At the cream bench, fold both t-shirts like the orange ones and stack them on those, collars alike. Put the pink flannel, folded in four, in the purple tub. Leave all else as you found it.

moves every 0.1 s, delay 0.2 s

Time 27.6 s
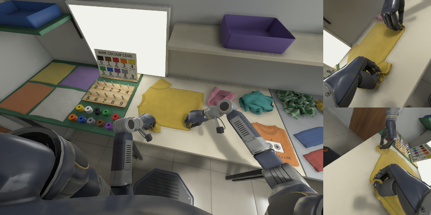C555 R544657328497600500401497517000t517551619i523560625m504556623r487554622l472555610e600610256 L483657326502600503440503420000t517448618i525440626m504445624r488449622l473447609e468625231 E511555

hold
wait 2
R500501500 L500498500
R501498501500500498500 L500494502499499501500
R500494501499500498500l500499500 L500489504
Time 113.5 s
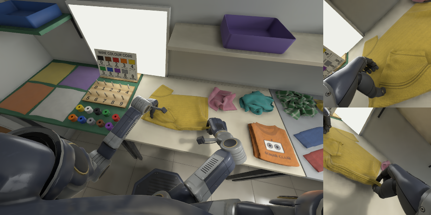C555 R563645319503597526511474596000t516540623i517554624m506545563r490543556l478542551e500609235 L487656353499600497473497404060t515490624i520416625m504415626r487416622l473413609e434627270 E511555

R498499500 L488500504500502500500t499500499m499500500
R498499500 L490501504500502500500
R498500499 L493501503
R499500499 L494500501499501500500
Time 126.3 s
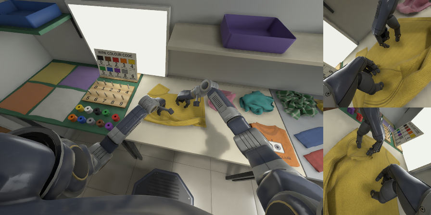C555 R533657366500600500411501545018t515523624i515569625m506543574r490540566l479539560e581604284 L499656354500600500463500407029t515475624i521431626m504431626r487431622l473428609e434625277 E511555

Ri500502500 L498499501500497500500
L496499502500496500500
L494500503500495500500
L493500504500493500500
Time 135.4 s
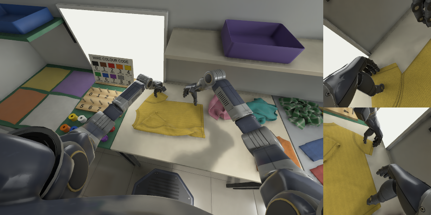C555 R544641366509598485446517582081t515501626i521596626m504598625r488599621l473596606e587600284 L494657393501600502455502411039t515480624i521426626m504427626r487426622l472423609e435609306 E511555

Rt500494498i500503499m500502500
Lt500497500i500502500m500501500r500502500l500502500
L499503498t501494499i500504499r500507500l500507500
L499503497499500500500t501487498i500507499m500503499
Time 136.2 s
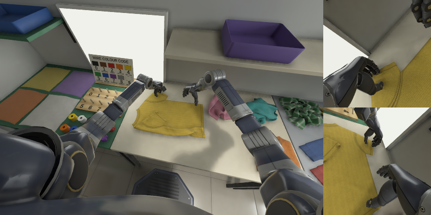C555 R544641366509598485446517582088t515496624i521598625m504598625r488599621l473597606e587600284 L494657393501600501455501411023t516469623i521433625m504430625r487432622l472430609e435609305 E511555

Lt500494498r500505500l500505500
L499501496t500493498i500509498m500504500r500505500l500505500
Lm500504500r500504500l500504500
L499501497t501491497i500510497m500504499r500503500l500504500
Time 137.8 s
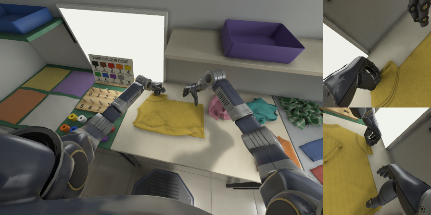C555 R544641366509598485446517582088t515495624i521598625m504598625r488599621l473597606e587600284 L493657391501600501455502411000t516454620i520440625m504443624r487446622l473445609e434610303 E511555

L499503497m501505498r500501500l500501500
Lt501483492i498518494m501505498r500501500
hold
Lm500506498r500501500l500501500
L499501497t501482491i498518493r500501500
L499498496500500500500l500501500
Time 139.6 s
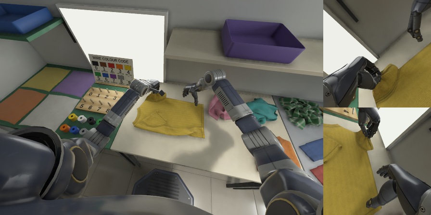C555 R544641366509598485446517582088t515495624i521598625m504598625r488599621l473597606e587600284 L491642382507598520465521409000t517454622i521441626m504447623r487450622l472448609e430619289 E511555

L499497495
hold
hold
hold
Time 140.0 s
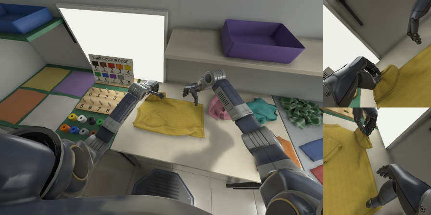C555 R544641366509598485446517582088t515495624i521598625m504598625r488599621l473597606e587600284 L490640380509597524467526409000t517454622i521441626m504447623r487450622l472448609e431621285 E511555

hold
hold
L499498496501499500500
L499496494502499499500
L498494491503499499500
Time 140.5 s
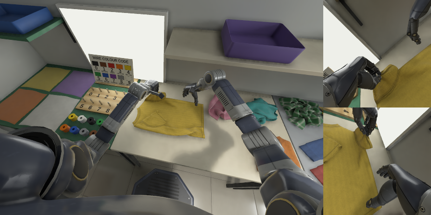C555 R544641366509598485446517582088t515495624i521598625m504598625r488599621l473597606e587600284 L490640379509597524467526409000t517454622i521441626m504447623r487450622l472448609e431621285 E511555

L497492488504498499500
L497491484505498498500
L497492482506498498500
L496494482507497498500
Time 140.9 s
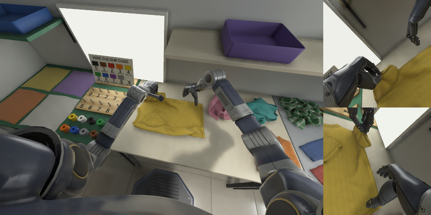C555 R544641366509598485446517582088t515495624i521598625m504598625r488599621l473597606e587600284 L489637375510595529470531410000t517454621i521441626m504447623r487450622l472448609e432624279 E511555

L496496482507497498500
L496498481507497498500
L496500481507497498500
L496501481507497498500
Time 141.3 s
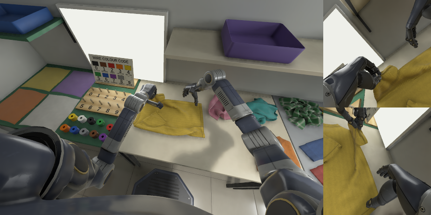C555 R544641366509598485446517582088t515495624i521598625m504598625r488599621l473597606e587600284 L488635368512591539475541412000t517454621i521441626m504447623r487450622l472448609e438629265 E511555

L496502482508497498500
L497504484508497498500
L497505485506497499500e534489467
L497505488504498499500e523491477
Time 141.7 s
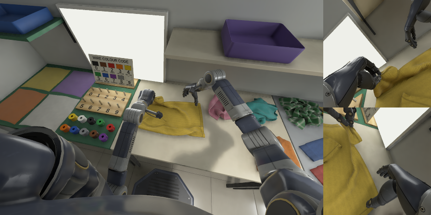C555 R544641366509598485446517582088t515495624i521598625m504598625r488599621l473597606e587600284 L486635361512586550480552417000t517454621i521441626m504447623r487450622l472448609e454630244 E511555

L497503492504499500500
L499502495502499500500
hold
R500499499
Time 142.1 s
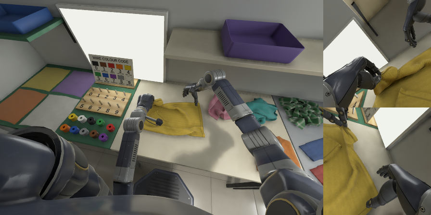C555 R544641366509598485446517582088t515495624i521598625m504598625r488599621l473597606e587600284 L485637357511582556483557420000t517454621i521441626m504447623r487450622l472448609e465626233 E511555

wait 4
Rt500499500i499501500m500494499r500499500
Rt500497500i498504500m500472493r499482499l500496502
Rt500495499i496506499m501452472r500453483l503467501
Rt500494499i495505499m502456455r502445458l507444481
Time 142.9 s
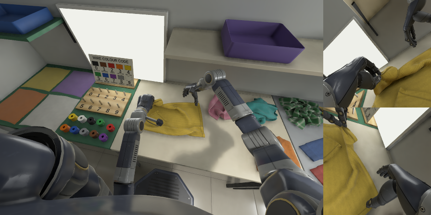C555 R544641366509598485446517582088t515495624i521599625m504597625r488599621l473597606e587600284 L485637357511582556483557420000t517454621i521441626m504447623r487450622l472448609e465626232 E511555

Rm502475460r503465451l506451457
Rm501493481r502487467l503478457
Rm501498493r501498488l500498473
Rm500500496r500500497l500501493
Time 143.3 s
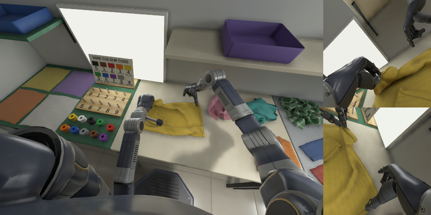C555 R544641366509598485446517582072t515488623i516605624m506545583r489541583l479541588e587600284 L485637357511582556483557420000t517454621i521441626m504447623r487450622l472448609e465626232 E511555

Rr500501495l500501495
hold
Rr500500498l500500498
Rr500500499
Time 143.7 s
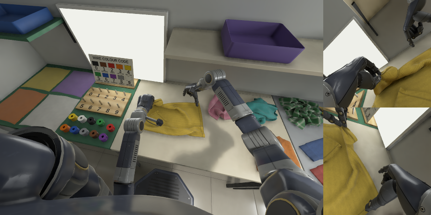C555 R544641366509598485446517582072t515488623i515605624m506544575r490540569l479539562e587600284 L485637357511582556483557420000t517454621i521441626m504447623r487450622l472448609e465626232 E511555

Rt500504501i500496501
R498500501499501499500t500503501i500497501
R495500504497503497500t500505501i500495501
R491501506494505496500t500508501i500492501
R489502509492506495500t500509501i500492501
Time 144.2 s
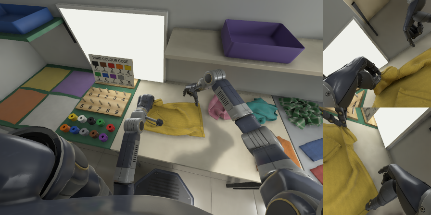C555 R544641366510598485446518582068t515490624i515603624m506544574r490540566l478539560e586600285 L485637357511582556483557420000t517454621i521441626m504447623r487450622l472448609e465626232 E511555

R487503510491507495500t500513500i500488500
R486504510490507495500t500502500i500497500
R488506509492507495500
R490507506494505496500t500505500i500494500
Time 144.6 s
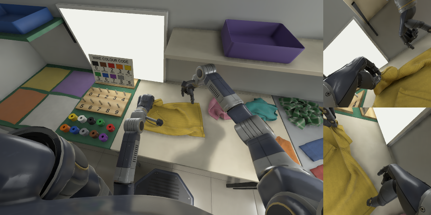C555 R540642370514595472455531584052t515501625i515592626m506544574r490540566l478539560e579593293 L485637357511582556483557420000t517454621i521441626m504447623r487450622l472448609e465626232 E511555

R494509503496503498500t500511500i500488500
R497511500i500488500
R498514497t500509500i500495500
R499517496t500503500i500497500
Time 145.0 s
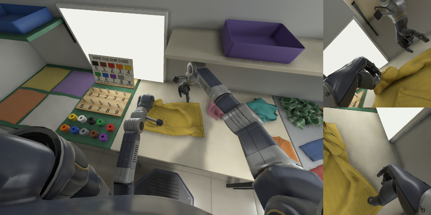C555 R536646373517591461464542583042t515507625i515585625m506544574r490540566l478539560e569587300 L485637357511582556484557420000t517454621i521441626m504447623r487450622l472448609e466626232 E511555

R499515494t500502500
R499509493t500498500i500499500
R499505489t500504499i500494499m500500499l501500499
R500501484t500500499i500499500m500499500e513508492
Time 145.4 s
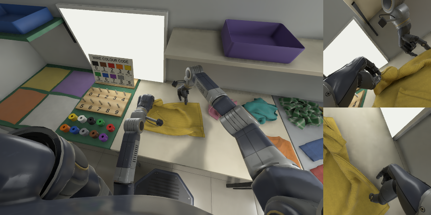C555 R535652371517591461464542583032t515514625i515578625m506544574r490540566l478539560e567590299 L485637357511582556483557420000t517454621i521441626m504447623r487450622l472448609e465626232 E511555

R502500481t500502500i500501500m500500501
R504499481m500500501
R505500484
R507499490
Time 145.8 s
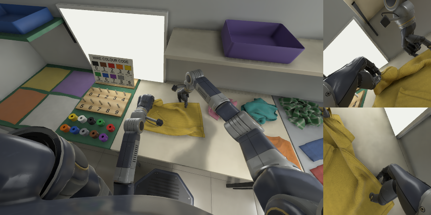C555 R535654366517591462464542583030t515515624i515576625m506543574r490540566l479539559e573594295 L485637357511582556483557420000t517454621i521441626m504447623r487450622l472448609e465626232 E511555

R510499495
R513500499
R515500500
R516499501
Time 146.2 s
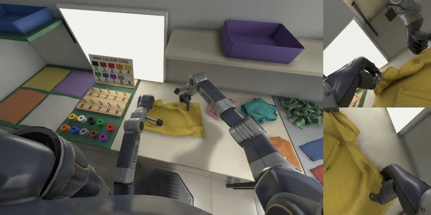C555 R539654361517591461464542583030t515516625i515578625m506543575r490540566l479539559e577598291 L485637357512582556483557420000t517454621i521441626m504447623r487450622l472448609e465626232 E511555

R517499501
R518499501
R517499501
R516499501
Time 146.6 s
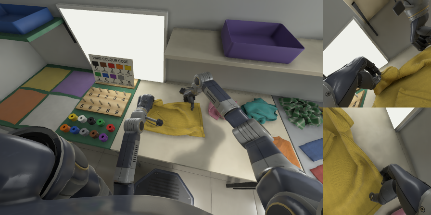C555 R546654362517591461464542583030t515516625i515578625m506543575r490540566l479539559e580598290 L485637357511582556483557420000t517454621i521441626m504447623r487450622l472448609e465626232 E511555

R515500502
R515500502
R514499501
R512499501
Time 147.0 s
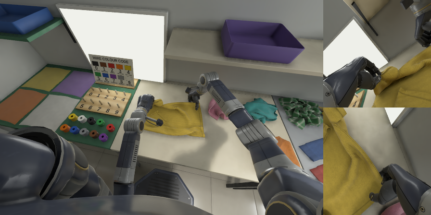C555 R553654363517591461464542583030t515516625i515577625m506543575r490540566l479539559e582597289 L485637357511582556483557420000t517454621i521441626m504447623r487450622l472448609e465626232 E511555

R509499501
R507499501
hold
hold
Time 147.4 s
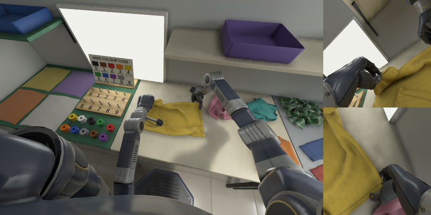C555 R558654364517591461464542583030t515516625i515577625m506543575r490540566l479539559e584597289 L485637357511582556483557420000t517454621i521441626m504447623r487450622l472448609e465626232 E511555

hold
R499500499500502500500t500502500i500499500
R499500500500504500500t500506499i500495499m500500498r500500499e501497502
R498500501500505500500t500504500i500497500m500500499r500500501
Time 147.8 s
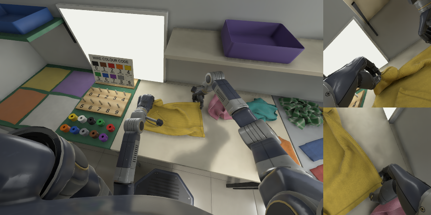C555 R559654364517591461464542583030t515516625i515578625m506543575r490540566l479539559e584596289 L485637357511582556483557420000t517454621i521441626m504447623r487450622l472448609e465626232 E511555

R499500501500505500500t500503500i500498500r500499500
R498500501500504500500t500506499i500494499m500500499r500500499l500501499
R498499501500504500500t500504500i500496500m500500501r499500500l500500501
R498499501500505500500r500500501l500500501
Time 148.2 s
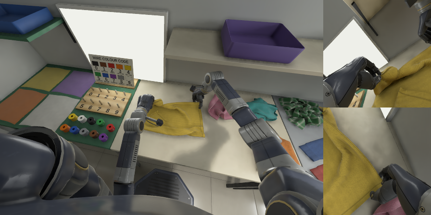C555 R559654364514591460470542585024t516520624i515574625m506543573r490540566l479539559e584596289 L485637357511582556483557420000t517454621i521441626m504447623r487450622l472448609e465626232 E511555

R499500501500505500500t500502501i500498501r500500501
R499500501501504500500t500503500i500497500
R499499501501504500500t500504500i500496500
R499499500500505500500t499505500i499496500
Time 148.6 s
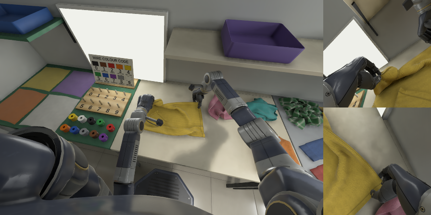C555 R558654365511590459476543587018t516524624i515571625m506543574r490540566l479539560e583596290 L485637357511582556483557420000t517454621i521441626m504447623r487450622l472448609e465626232 E511555

R499500501500505500500i499496500
R499500501500504499500t499504500i500496500
R499500501500504499500t500504500i501495500
R499500501500505500500t500504500i500495500
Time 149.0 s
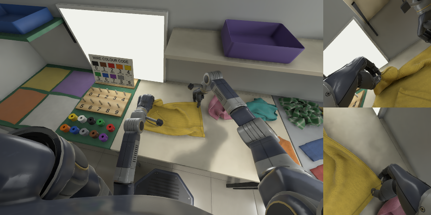C555 R558654366508591459482542589010t515529624i515566625m506543574r490540566l479539560e583596290 L485637357511582556483557420000t517454621i521441626m504447623r487450622l472448609e465626232 E511555

R499499501500505500500t500504500i500495500
R499499501500504500500t500504500i500495500
R500500501500504500500t500504499i500496499r500500499l500500499
R500500501500505500500t500503500i500497500r500500499l501500500
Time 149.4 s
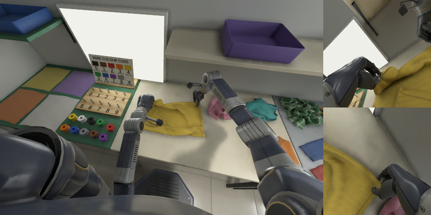C555 R557655367506591458488542590003t515534624i515560626m506543574r490540566l479539560e582595291 L485637357511582556483557420000t517454621i521441626m504447623r487450622l472448609e465626232 E511555

R500499501500505500500t500504500i501496500r500501500l501500500
hold
Rt500504500i501495500
Rt500505500i500495500
